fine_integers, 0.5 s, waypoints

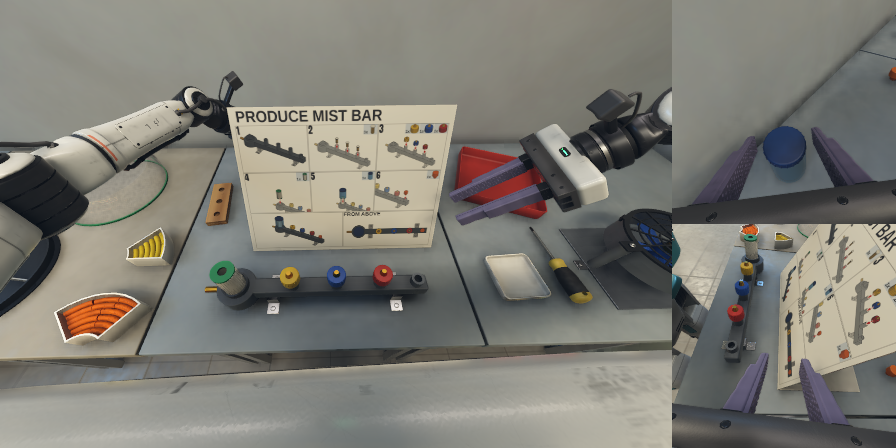R 406 -255 160, 9 68 -72, 99 -13 0, 45. L 767 129 88, 56 -53 -63, -69 -72 0, 79. Base. Head -3 54. Camera 143 -4 484, 59 -3 -81, -5 -100 0
40591,-25494,16042,-19069,-16726,-7632,4521,76723,12926,8795,23977,-9590,11389,7923,0,0,0,-521,9433

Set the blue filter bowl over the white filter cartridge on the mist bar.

40589,-25498,16045,-19067,-16726,-7634,4521,76711,12958,7424,23983,-9571,11409,5623,5,1,3,-497,9407
